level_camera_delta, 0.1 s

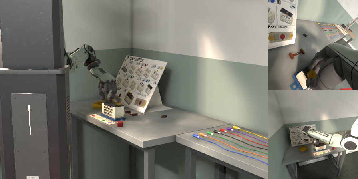R -143 450 2154, 0 100 0, 84 0 -54, 24, tips 19 34 149, 31 77 150, 9 78 150, -13 50 71. Base. Camera 545, 0 19 98, 100 0 0

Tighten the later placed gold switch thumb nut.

R500500500500500500504t500499500i499502500m500502500r500500501 B500500500
